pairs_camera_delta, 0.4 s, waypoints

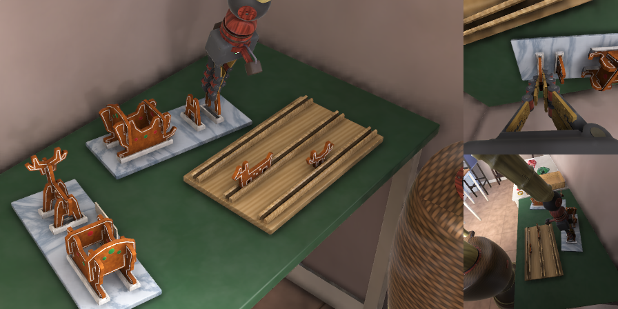R -38 -144 1627, -26 52 81, -81 34 -47, 6. Camera 997, 4 -78 -63

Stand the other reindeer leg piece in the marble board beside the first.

position x=-3 y=+0 z=+2 rotation rx=+0.0 ry=-0.8 rz=-0.4 grip=+1
